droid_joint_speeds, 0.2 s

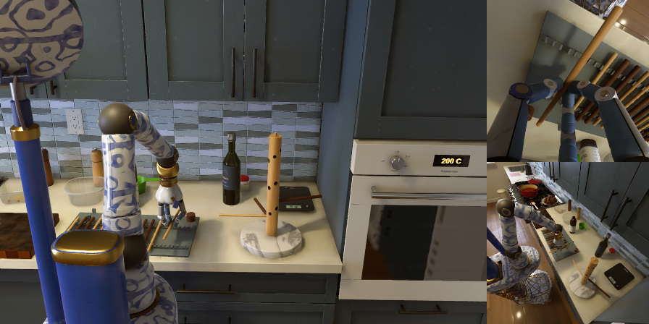R joints -26 11 -36 124 10 47 -103, 412 -40 94, 1 1 -100, 6 100 1, 6, tips 0 -15 147, 5 5 146, -9 6 145. Torso joints 575. Base. Camera -969 -372 906, 92 5 -38, 7 -100 1

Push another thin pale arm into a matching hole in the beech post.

[0.37, -0.40, -0.31, 0.31, -0.29, 0.01, -0.16, 1.00, 0.000, 0.000, 0.000, 0.000, 0.000, 0.000, 0.000, 0.000, 0.000, 0.000, 0.000, 0.000, 0.00]
